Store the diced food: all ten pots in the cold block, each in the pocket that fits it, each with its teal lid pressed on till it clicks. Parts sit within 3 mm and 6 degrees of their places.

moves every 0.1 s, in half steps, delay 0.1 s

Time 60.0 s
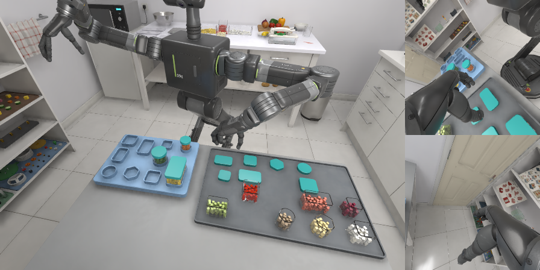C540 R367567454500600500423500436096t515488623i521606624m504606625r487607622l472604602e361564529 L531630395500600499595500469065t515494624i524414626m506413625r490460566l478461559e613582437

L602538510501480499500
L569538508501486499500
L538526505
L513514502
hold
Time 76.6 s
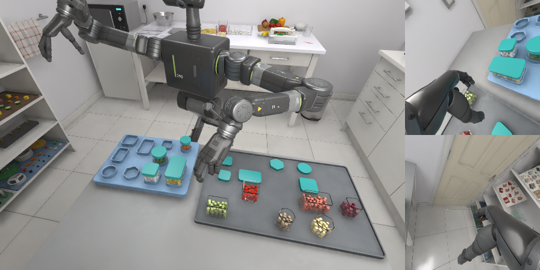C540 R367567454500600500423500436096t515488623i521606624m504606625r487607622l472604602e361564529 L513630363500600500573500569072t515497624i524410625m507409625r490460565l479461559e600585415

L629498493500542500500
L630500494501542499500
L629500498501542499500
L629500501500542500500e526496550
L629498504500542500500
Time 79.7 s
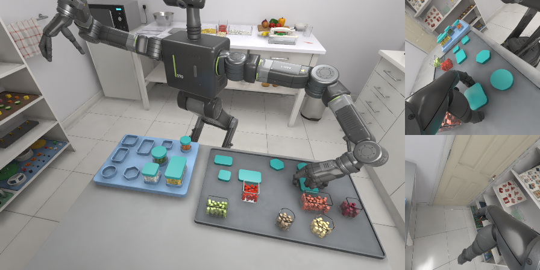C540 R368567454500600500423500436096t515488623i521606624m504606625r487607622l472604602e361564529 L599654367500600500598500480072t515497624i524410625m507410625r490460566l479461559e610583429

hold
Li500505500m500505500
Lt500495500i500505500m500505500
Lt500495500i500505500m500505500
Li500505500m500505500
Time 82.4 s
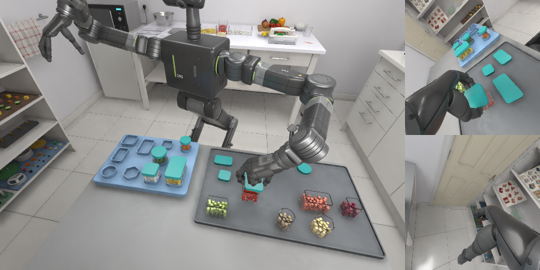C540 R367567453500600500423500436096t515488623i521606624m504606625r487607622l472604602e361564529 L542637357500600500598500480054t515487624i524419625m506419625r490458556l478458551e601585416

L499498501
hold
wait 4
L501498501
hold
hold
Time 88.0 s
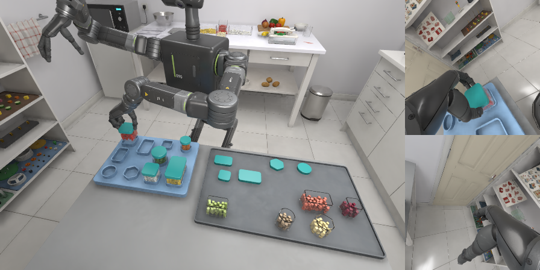C540 R367568454500600500423500436096t515488623i521606624m504606625r487607622l472604602e361564529 L419632423501600500599499484054t516488624i524419625m506419625r490457556l478458551e515587387

hold
L503500500
hold
hold
hold
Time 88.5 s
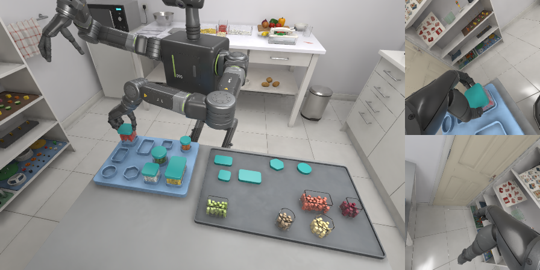C540 R367568454500600500423500436096t515488623i521606624m504606625r487607622l472604602e361564529 L419632423501600500599499484054t516488624i524419625m506419625r490457556l478458551e515587388

L504496501
L506496500
L506496500
Le501492499
hold
hold
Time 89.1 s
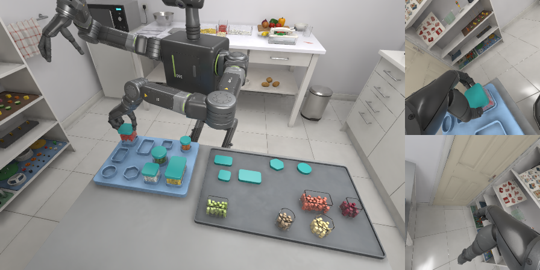C540 R367568454500600500423500436096t515488623i521606624m504606625r487607622l472604602e361564529 L419632423501600500599499484054t516488624i524419625m506419625r490457556l478458551e515586387

L503496500
L503498500499500501500
L503504500497502503500
L504508501
L503510500
L503510500
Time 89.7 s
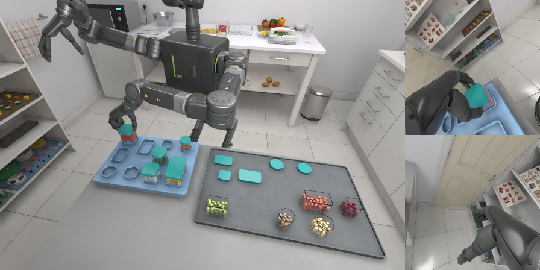C540 R367568454500600500423500436096t515488623i521606624m504606625r487607622l472604602e361564529 L419633423500600499598500483054t516488624i524419625m506419625r490457556l478458551e516587387

L503510500
L501510501
L503510500
L503508500
L503508500
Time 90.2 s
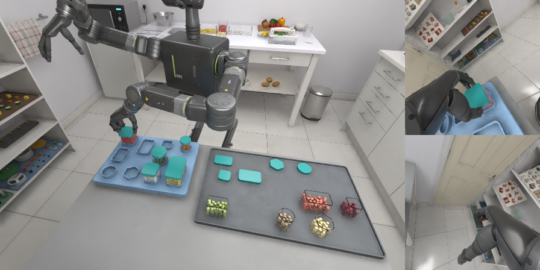C540 R367568454500600500423500436096t515488623i521606624m504606625r487607622l472604602e361564529 L419637423500600499599500483054t516488624i524419625m506419625r490457556l478458551e516589387

L503506500
hold
hold
Lt502471494i498515498m500514496
L503498500501500499500t500490499i499505500m500505499
Lt500501500i500499500m500499500
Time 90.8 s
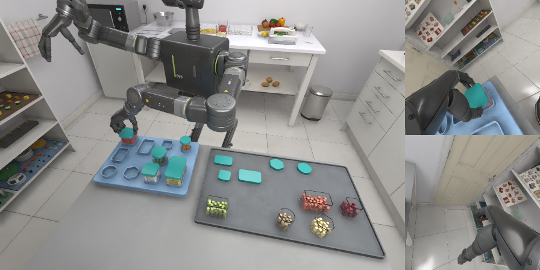C540 R367568454500600500423500436096t515488623i521606624m504606625r487607622l472604602e361564529 L419638423500600499599500483054t516488624i524419625m506419625r490457556l478458551e516590387

Lt500501500m500499500
Lt500502500i500498500m500498500
L503494500t500502500i500498500m500498500
L504484501t500506500i500495500m500495500r500501501l500501501
L507472499t499510500i500490500m500490500r500501502
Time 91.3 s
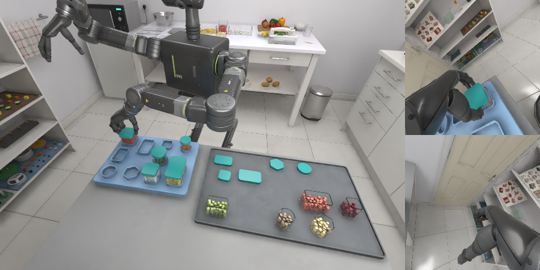C540 R367568454500600500423500436096t515488623i521606624m504606625r487607622l472604602e361564529 L419637423500600500599500483062t516492624i524415625m506415625r490457556l478458551e516589387

L521462490t499511500i500488500m500488500r500500505l501502505
L543458478t499507500i500493500m500493500r500501504l501501504
L573468463i500498500r500501507l501501506
L598486452e608492485
L617496448t500499500r500501504l500501504e627498491
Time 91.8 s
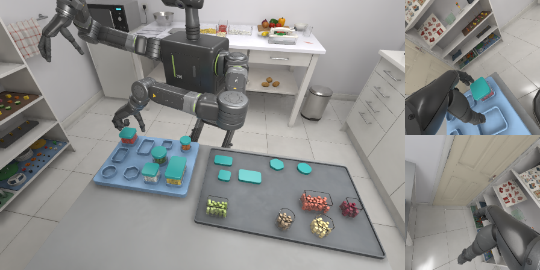C540 R367568454500600500423500436096t515488623i521606624m504606625r487607622l472604602e361564529 L432630416500600499599500483083t515503624i524404626m506404625r490459564l479461558e530586385

L623498449r500500502e632500501
L624498453501502499500e631504512
L625498457r500500501e631504524
L628500463e634502535
L627500467e634500546
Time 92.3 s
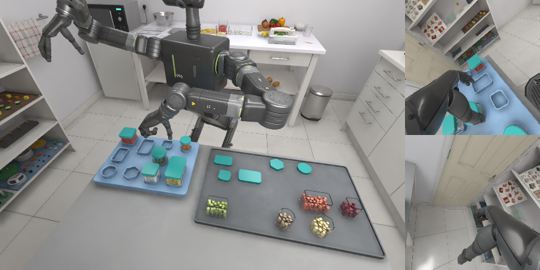C540 R367568454500600500423500436096t515488623i521606624m504606625r487607622l472604602e361564529 L463630405500600500598500482082t515501624i524404626m506404625r490460566l478461560e563586389

L629498470
L632498473
L632500478501502499500
L628500483
L630504485
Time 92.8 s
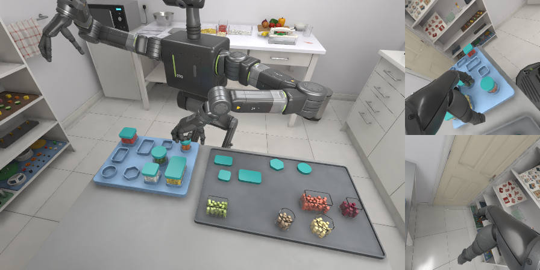C540 R367567454500600500423500436096t515488623i521606624m504606625r487607622l472604602e361564529 L495630399499600500598501482082t515501624i524404626m506404625r490460566l478461560e594585408

L630510491
L619526497
L599540499
L565538498
L535526499
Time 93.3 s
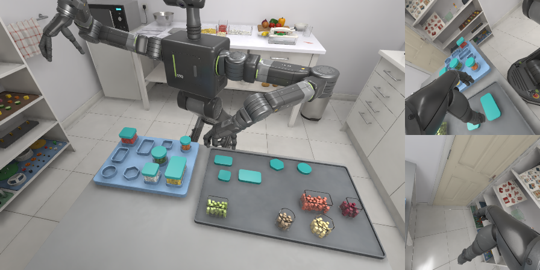C540 R368567454500600500423500436096t515488623i521606624m504606625r487607622l472604602e361564529 L522636398500600500598500482082t515501624i524404626m506404625r490460566l478461560e610581430

L513512499
hold
L499500499
hold
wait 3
L496500499
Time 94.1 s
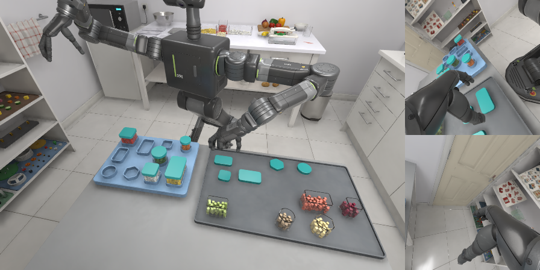C540 R367567454500600500423500436096t515488623i521606624m504606625r487607622l472604602e361564529 L523638398500600500598500481082t515501624i524404626m506404625r490460566l478461560e611581431

hold
hold
hold
L499516499
L499534499500502500500
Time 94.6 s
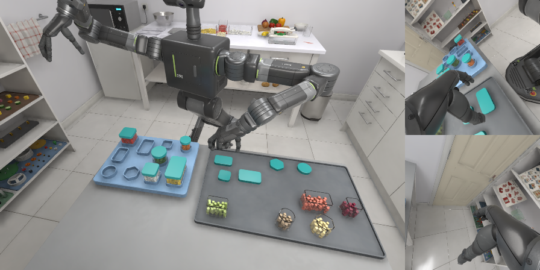C540 R367567454500600500423500436096t515488623i521606624m504606625r487607622l472604602e361564529 L523639397500600500598500482082t515501624i524404626m506404625r490460566l478461560e610581430

L500552500
L500560500
L500556500
L500544500
L500526500
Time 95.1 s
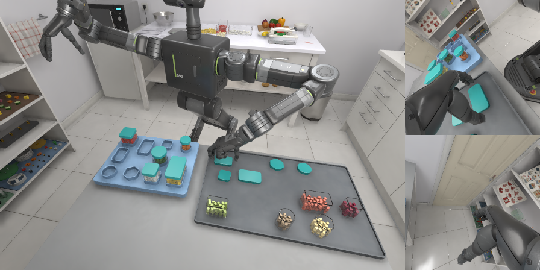C540 R367567454500600500423500436096t515488623i521606624m504606625r487607622l472604602e361564529 L523652397500600501598500481082t515501624i524404626m506404625r490460566l478461560e609582428

L497514500
hold
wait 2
L500500500t500495500i500504500m500505500
hold
Lt500495500i500504500m500505500
